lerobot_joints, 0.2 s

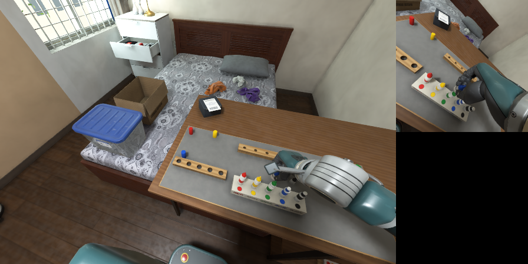R joints 48 66 -56 141 43 -80 62, 419 -159 979, 0 0 -100, 99 11 0, 8, tips 15 34 124, 24 56 126, 6 59 125, -10 42 56, -22 42 51. Torso joints 727. Base. Camera 127 20 1446, 63 20 -75, 31 -95 0
{"j1.pos": 47.6, "j2.pos": 66.5, "j3.pos": -55.9, "j4.pos": 140.5, "j5.pos": 43.1, "j6.pos": -80.4, "j7.pos": 62.0, "grip.pos": 8, "thumb_x.pos": 15.1, "thumb_y.pos": 34.2, "thumb_z.pos": 124.1, "index_x.pos": 24.2, "index_y.pos": 55.8, "index_z.pos": 125.5, "middle_x.pos": 6.5, "middle_y.pos": 58.6, "middle_z.pos": 124.8, "ring_x.pos": -9.9, "ring_y.pos": 42.4, "ring_z.pos": 56.1, "little_x.pos": -21.9, "little_y.pos": 41.7, "little_z.pos": 51.1, "t1.pos": 727.1, "forward.pos": 0.0, "left.pos": 0.0, "turn_left.pos": 0.0}

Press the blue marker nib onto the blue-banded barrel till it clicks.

{"j1.pos": 42.7, "j2.pos": 73.4, "j3.pos": -55.4, "j4.pos": 138.6, "j5.pos": 40.4, "j6.pos": -74.3, "j7.pos": 64.6, "grip.pos": 0, "thumb_x.pos": 16.9, "thumb_y.pos": 50.4, "thumb_z.pos": 118.7, "index_x.pos": 22.6, "index_y.pos": 47.1, "index_z.pos": 122.1, "middle_x.pos": 6.1, "middle_y.pos": 50.6, "middle_z.pos": 121.0, "ring_x.pos": -10.1, "ring_y.pos": 41.9, "ring_z.pos": 56.4, "little_x.pos": -21.2, "little_y.pos": 40.9, "little_z.pos": 51.0, "t1.pos": 727.1, "forward.pos": 0.0, "left.pos": 0.1, "turn_left.pos": 0.0}
